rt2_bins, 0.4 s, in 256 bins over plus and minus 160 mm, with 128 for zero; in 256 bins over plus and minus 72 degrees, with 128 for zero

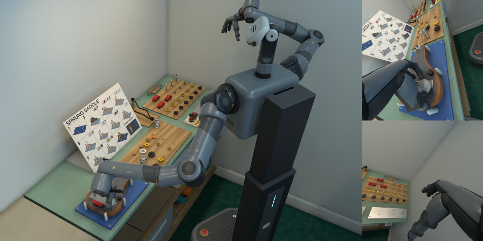R 550 -254 501, 0 0 -100, 100 0 0, 96, tips 17 -13 122, 29 106 123, 6 107 125, -18 107 121. L 171 660 69, -8 10 -99, -87 48 12, 18, tips 17 -22 108, 26 -69 109, 6 -45 64, -14 -43 57. Base. Camera -789 953 1287, 65 -44 -62, -54 -84 3

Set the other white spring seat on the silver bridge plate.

0 128 128 128 128 128 128 0 128 128 128 128 128 128 128 128 128 128 128 128 128 128 128 128 128 128 185 128 131 128 128 124 128 128 128 133 128 128 131 128 128 128
